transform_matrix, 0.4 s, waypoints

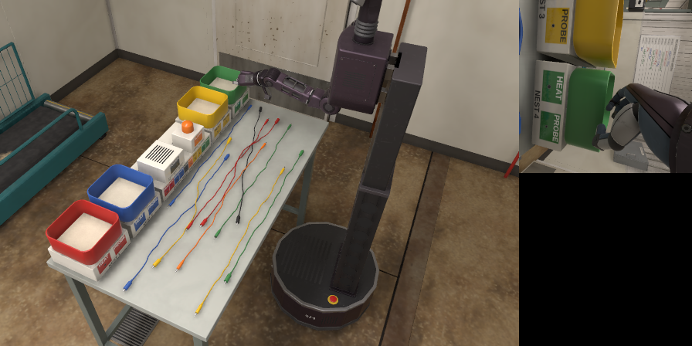R 546 -282 146, 41 -67 -62, 89 43 12, 16, tips 14 20 91, 14 60 92, 5 36 62, -8 34 56, -18 33 50. Base. Camera -38 1313 1262, 21 -68 -70, -94 -33 4
matrix: -0.192 0.893 0.406 0.546 0.602 0.434 -0.670 -0.282 -0.775 0.116 -0.621 0.146; gripper: 0.016; thumb: 0.014 0.020 0.091; index: 0.014 0.060 0.092; middle: 0.005 0.036 0.062; ring: -0.008 0.034 0.056; little: -0.018 0.033 0.050
base: 0.000 0.000 0.000

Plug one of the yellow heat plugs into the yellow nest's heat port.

matrix: -0.147 0.931 0.333 0.520 0.697 0.337 -0.633 -0.291 -0.702 0.139 -0.699 0.136; gripper: 0.021; thumb: 0.013 0.015 0.091; index: 0.014 0.061 0.091; middle: 0.006 0.036 0.063; ring: -0.008 0.034 0.055
